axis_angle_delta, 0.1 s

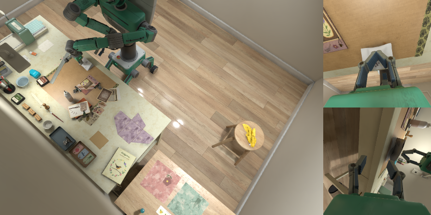R 362 0 762, 87 -1 -50, 50 0 87, 54. L 535 -1 809, -7 0 -100, 0 -100 0, 0. Base. Camera 956 1031 2294, -35 -18 -92, -63 77 9

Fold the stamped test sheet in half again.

right position: 0.0 0.0 0.0
left position: -0.1 0.1 -0.7; rotation: -0.16 -0.99 0.00 0.9; gripper: 0.0
base: 0.0 0.0 0.0
